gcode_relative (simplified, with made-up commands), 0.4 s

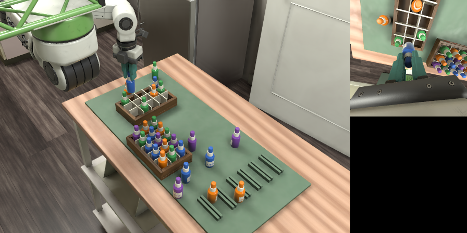R 610 207 208, -1 0 -100, 42 -91 0, 18. Base. Camera 63 -747 992, 46 58 -67, 78 -62 0

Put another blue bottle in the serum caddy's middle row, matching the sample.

G91 G1 X22.0 Y-1.6 Z-12.7 A0.3 B0.0 C-11.5 S0.4
